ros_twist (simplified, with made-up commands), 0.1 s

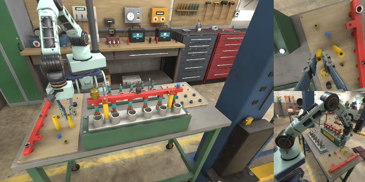R 555 -195 75, 0 0 -100, -25 -97 0, 20. Base. Camera 1176 -174 567, -72 43 -54, 50 87 3

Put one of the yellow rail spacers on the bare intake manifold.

twist: {linear: {x: 0.000, y: 0.000, z: 0.090}, angular: {x: 0.00, y: 0.00, z: 0.00}}
gripper: {position: 0.000}
cmd_vel: {linear: {x: 0.000, y: 0.000}, angular: {z: 0.00}}
